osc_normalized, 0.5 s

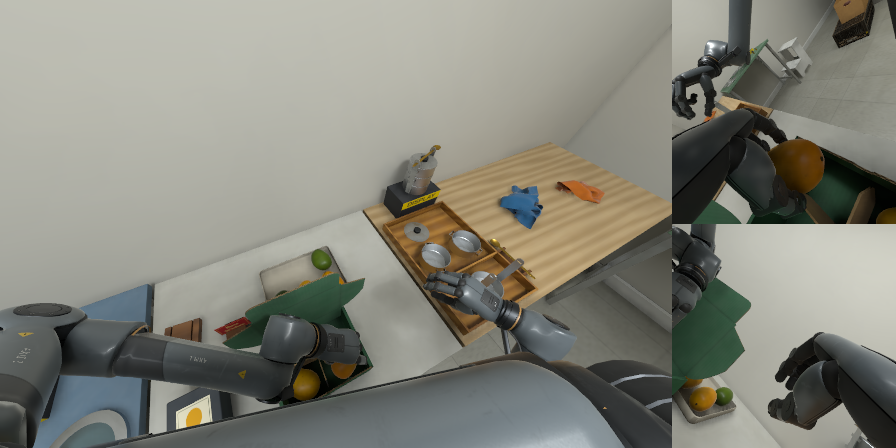R 309 -296 225, 58 49 -65, 43 49 76, 22, tips 17 27 124, 25 66 125, 6 66 124, -13 40 67. L 221 -53 131, 9 -9 -99, 21 98 -7, 39, tips 16 -8 123, 27 -82 125, 6 -45 64, -13 -42 57. Base. Camera 125 -13 769, 62 -11 -77, -17 -98 0

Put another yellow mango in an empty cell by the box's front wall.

[0.000, 0.000, 0.000, 0.000, 0.000, 0.000, 0.53, 0.000, 0.000, 0.000, 0.000, 0.000, 0.000, 0.000, 0.000, 0.000, 0.000, 0.000, 0.000, -0.008, 0.012, -0.262, 0.012, -0.004, -0.015, 0.49, 0.000, 0.000, 0.000, 0.000, 0.000, 0.000, 0.000, 0.000, 0.000, 0.000, 0.000, 0.000, 0.000, 0.000, 0.000]
